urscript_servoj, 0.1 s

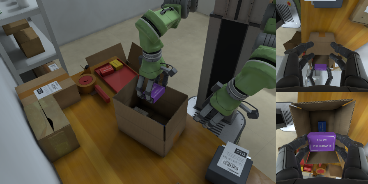R joints -16 20 73 15 52 -137 68, 588 -49 986, 0 0 -100, 100 0 0, 66, tips 19 -42 146, 18 41 147, -18 41 146, -18 -41 146. L joints 7 18 49 52 104 -165 -97, 587 154 990, 1 -43 -90, 100 3 0, 44, tips 19 30 147, 18 -30 146, -18 -30 147, -18 31 146. Torso joints 710. Base. Camera 1056 298 1536, -54 -49 -69, -62 78 -7
servoj([-0.2836, 0.3466, 1.2724, 0.2583, 0.9068, -2.3902, 1.1846]) # right
rq_move(121) # right
set_thumb([0.019, -0.042, 0.146]) # right
set_index([0.018, 0.041, 0.147]) # right
set_middle([-0.018, 0.041, 0.146]) # right
set_ring([-0.018, -0.041, 0.146]) # right
servoj([0.1245, 0.3115, 0.8601, 0.9023, 1.8104, -2.8760, -1.6868]) # left
rq_move(165) # left
set_thumb([0.019, 0.030, 0.147]) # left
set_index([0.018, -0.030, 0.146]) # left
set_middle([-0.018, -0.030, 0.147]) # left
set_ring([-0.018, 0.031, 0.146]) # left
set_torso([0.710])
set_base([0.000, 0.000, 0.0000])

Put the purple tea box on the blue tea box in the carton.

servoj([-0.2836, 0.3351, 1.2510, 0.2773, 0.8896, -2.3660, 1.1670]) # right
rq_move(150) # right
set_thumb([0.019, -0.034, 0.146]) # right
set_index([0.018, 0.029, 0.146]) # right
set_middle([-0.018, 0.029, 0.145]) # right
set_ring([-0.018, -0.029, 0.146]) # right
set_base([0.000, 0.000, -0.0004])
